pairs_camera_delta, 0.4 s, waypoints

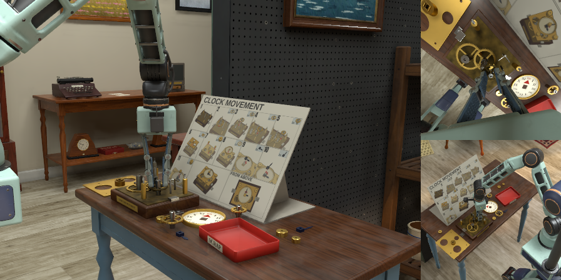R -135 97 1150, 0 98 20, 99 -3 14, 23. Base. Camera 395, 1 -98 -19

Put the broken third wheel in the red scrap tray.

position x=+0 y=+0 z=+0 grip=-14 | base forward=+0 left=+0 turn_left=+0.0
